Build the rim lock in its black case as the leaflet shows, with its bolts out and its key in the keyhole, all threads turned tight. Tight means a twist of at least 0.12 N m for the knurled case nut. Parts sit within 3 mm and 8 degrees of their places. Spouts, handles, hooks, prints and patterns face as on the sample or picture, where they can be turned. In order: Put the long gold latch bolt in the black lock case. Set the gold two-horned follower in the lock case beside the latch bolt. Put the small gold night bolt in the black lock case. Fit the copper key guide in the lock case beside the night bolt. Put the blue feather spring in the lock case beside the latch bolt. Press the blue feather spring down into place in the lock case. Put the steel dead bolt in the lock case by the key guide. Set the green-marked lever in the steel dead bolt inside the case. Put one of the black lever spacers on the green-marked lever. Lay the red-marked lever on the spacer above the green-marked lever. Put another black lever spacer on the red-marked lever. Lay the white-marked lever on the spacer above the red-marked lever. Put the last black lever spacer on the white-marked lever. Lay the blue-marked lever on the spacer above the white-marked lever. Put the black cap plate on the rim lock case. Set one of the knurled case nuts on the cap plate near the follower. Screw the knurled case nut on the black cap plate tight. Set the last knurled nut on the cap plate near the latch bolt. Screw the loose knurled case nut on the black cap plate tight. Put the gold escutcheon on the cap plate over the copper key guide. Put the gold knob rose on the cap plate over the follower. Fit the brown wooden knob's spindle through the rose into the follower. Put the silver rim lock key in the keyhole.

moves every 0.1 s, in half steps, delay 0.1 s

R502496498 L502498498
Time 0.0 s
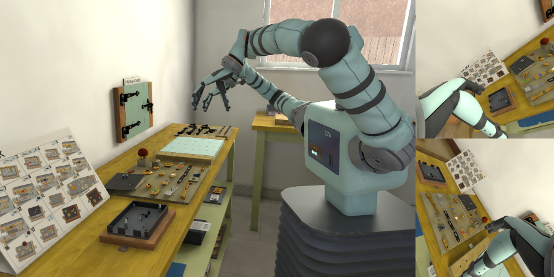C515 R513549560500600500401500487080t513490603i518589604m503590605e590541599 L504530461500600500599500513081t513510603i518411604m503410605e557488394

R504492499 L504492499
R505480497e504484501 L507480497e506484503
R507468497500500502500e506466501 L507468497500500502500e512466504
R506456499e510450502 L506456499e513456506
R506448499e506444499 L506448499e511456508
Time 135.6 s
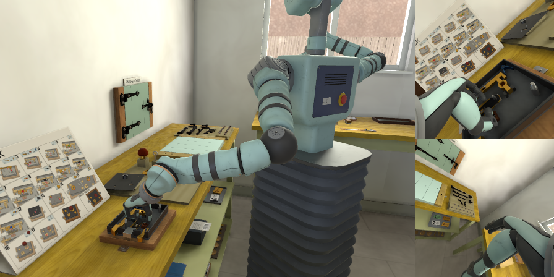C515 R628512652500600500441500581080t513490603i518589604m503590605e701496600 L453611432503599511598500479010t515477589i515445592m506463555e544546415

hold
hold
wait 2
L501486508t500505501i500497500m500500502
L502474523m500500503
L507470552t500502500m500500504
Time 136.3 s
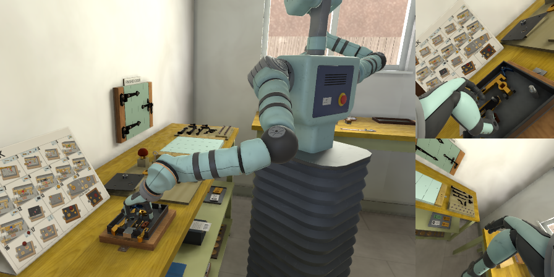C515 R628512652500600500441500581080t513490603i518589604m503590605e701496600 L454609433503599511598500479017t514481591i514442592m506463558e544545414

L513474581t500499500
L516478598e506524513
L517482606e502538523
L516488610m500500501
L514490610502500500500
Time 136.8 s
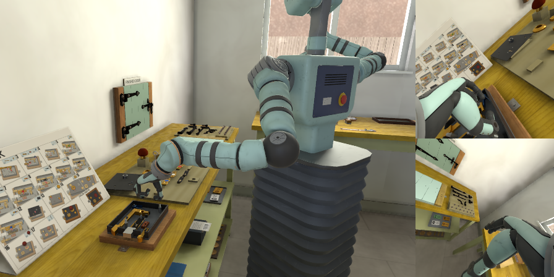C515 R628512652500600500441500581080t513490603i518589604m503590605e701496600 L458603457502599511598500479018t514482591i514440592m506463562e546549417

L516492610
L516494610502500498500
L516496610
L516496608
L516496608502500498500
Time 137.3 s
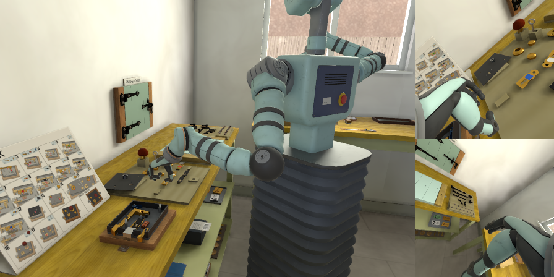C515 R628512652500600500441500581080t513490603i518589604m503590605e701496600 L463602488502599512598500480018t514482591i514440592m505463563e541562428

L516498608
L516498608502500500500
L518500609
L518502609
L516504608
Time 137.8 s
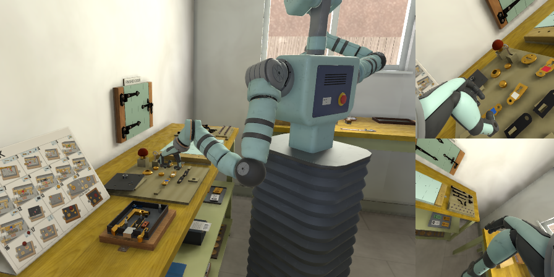C515 R628512652500600499441500581080t513490603i518589604m503590605e701496600 L467602515502599513598500480018t514482591i514440592m505463563e534576448

L516504608
L517506606502498498500
L516510598
L514514586
L509516556
